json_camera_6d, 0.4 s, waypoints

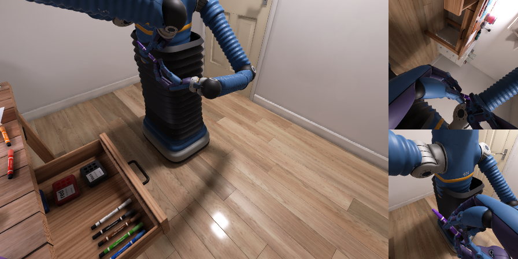R -182 -310 727, -65 42 63, 30 -62 72, 0, tips 17 36 144, 15 55 142, 6 36 73, -9 36 57. L -143 -266 752, -65 -72 -25, 72 -49 -48, 12, tips 15 -27 145, 23 -54 142, 6 -54 142, -10 -55 138. Camera 583, 0 -73 -68
{"right": {"position": [-0.182, -0.310, 0.727], "rotation": [-0.696, -0.662, -0.278, 0.301, -0.620, 0.724], "gripper": 0.000, "thumb": [0.017, 0.036, 0.144], "index": [0.015, 0.055, 0.142], "middle": [0.006, 0.036, 0.073], "ring": [-0.009, 0.036, 0.057]}, "left": {"position": [-0.143, -0.266, 0.752], "rotation": [-0.225, 0.495, -0.839, 0.723, -0.493, -0.484], "gripper": 0.012, "thumb": [0.015, -0.027, 0.145], "index": [0.023, -0.054, 0.142], "middle": [0.006, -0.054, 0.142], "ring": [-0.010, -0.055, 0.138]}}

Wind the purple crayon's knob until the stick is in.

{"right": {"position": [-0.182, -0.310, 0.727], "rotation": [-0.696, -0.662, -0.278, 0.301, -0.620, 0.724], "gripper": 0.000, "thumb": [0.016, 0.049, 0.143], "index": [0.017, 0.043, 0.137], "middle": [0.007, 0.036, 0.072], "ring": [-0.009, 0.035, 0.057]}, "left": {"position": [-0.143, -0.266, 0.752], "rotation": [-0.225, 0.495, -0.840, 0.723, -0.493, -0.484], "gripper": 0.008, "thumb": [0.015, -0.027, 0.145], "index": [0.023, -0.052, 0.142], "middle": [0.006, -0.046, 0.142], "ring": [-0.010, -0.046, 0.138]}}
